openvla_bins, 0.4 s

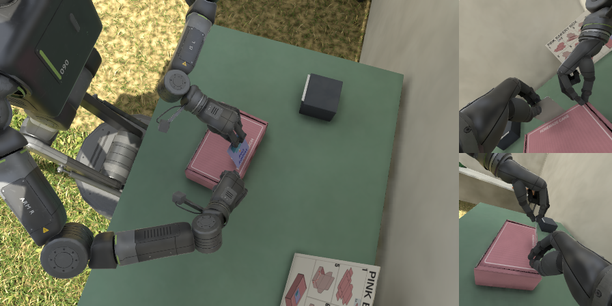R -16 77 1057, -10 -10 99, 64 -77 -1, 0, tips 15 43 124, 24 51 125, 6 52 125, -10 41 60, -21 41 55. L 12 -33 1028, 39 50 78, -80 -24 55, 0, tips 14 -42 124, 23 -54 125, 6 -54 125, -10 -43 56, -22 -42 51. Base. Camera 1153, 3 -33 -94

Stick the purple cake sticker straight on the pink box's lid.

132 121 135 128 128 128 0 128 128 128 128 128 128 128 128 128 128 128 128 128 128 128 126 131 141 128 128 128 0 128 128 128 128 128 128 128 128 128 128 128 128 128 128 128 128 128 128
